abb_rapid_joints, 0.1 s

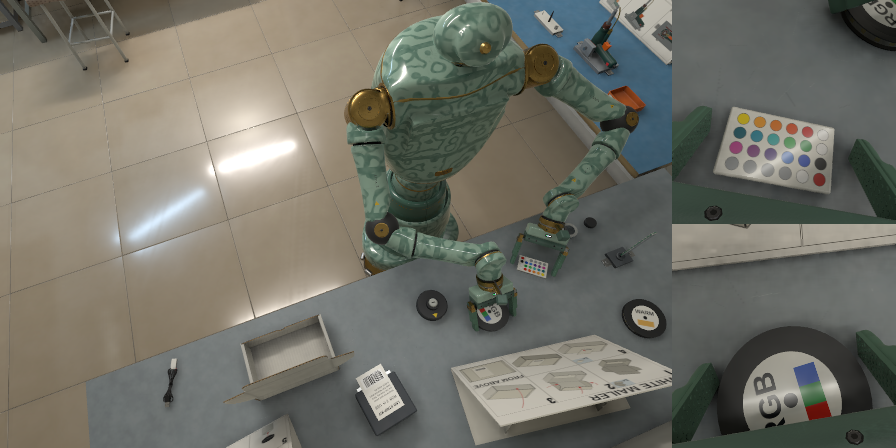R joints 64 12 -75 77 45 -82 -92, 622 -31 18, 61 3 -79, 6 -100 1, 110. L joints 60 53 -85 112 39 -42 -126, 510 154 17, 57 -43 -70, -61 -80 0, 110. Torso joints 301. Base. Camera 792 -487 1206, -45 8 -89, 28 96 -6
T_ROB_R: MoveAbsJ [63.7,11.9,-74.9,77.0,45.2,-82.3,-92.4], vmax, fine, tool0;
T_ROB_R: g_MoveTo 110.0;
T_ROB_L: MoveAbsJ [60.3,53.3,-85.0,112.2,39.1,-42.2,-126.0], vmax, fine, tool0;
T_ROB_L: g_MoveTo 110.0;
Set_torso [300.5];
Set_base [0.0,0.0,0.0];

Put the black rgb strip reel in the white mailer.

T_ROB_R: MoveAbsJ [63.8,11.8,-74.8,76.9,45.3,-82.3,-92.5], vmax, fine, tool0;
T_ROB_R: g_MoveTo 70.0;
T_ROB_L: MoveAbsJ [60.1,53.4,-84.8,112.4,38.4,-42.4,-125.8], vmax, fine, tool0;
T_ROB_L: g_MoveTo 70.0;
